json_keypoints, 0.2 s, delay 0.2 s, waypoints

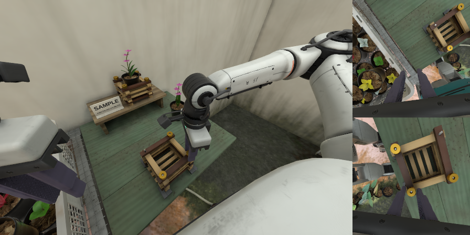R 324 -185 913, 0 0 -100, 97 -26 0, 32. L 299 119 1049, 0 0 -100, -24 -97 -1, 35. Base. Camera 144 -38 1304, 65 -33 -68, -45 -89 0
{"right": {"points": [323.5, -184.8, 1033.1, 299.0, -178.6, 912.9, 348.8, -192.1, 913.2]}, "left": {"points": [299.1, 118.8, 1169.0, 292.8, 93.0, 1048.8, 306.1, 145.8, 1049.1]}, "base": [0.0, 0.0, 0.000]}

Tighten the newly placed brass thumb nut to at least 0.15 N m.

{"right": {"points": [323.3, -184.9, 1033.4, 304.4, -201.6, 913.3, 343.6, -168.1, 913.5]}, "left": {"points": [299.1, 118.2, 1168.9, 292.9, 92.4, 1048.7, 306.3, 145.3, 1049.0]}, "base": [0.0, 0.1, 0.000]}
